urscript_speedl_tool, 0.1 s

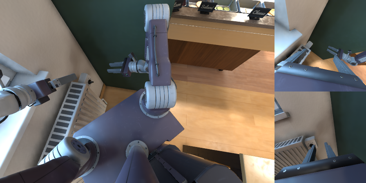R -171 649 414, -93 32 16, 19 6 98, 36. L -315 442 218, 14 73 67, 93 -32 16, 110. Camera 1352, 0 93 36, 100 0 0

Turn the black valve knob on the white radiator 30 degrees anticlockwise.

speedl(in_tool([-0.136, -0.116, 0.149, -0.11, 0.35, -0.90]), a=5) # right
rq_move(171) # right
speedl(in_tool([0.000, 0.000, 0.000, 0.00, 0.00, 0.00]), a=5) # left
rq_move(0) # left
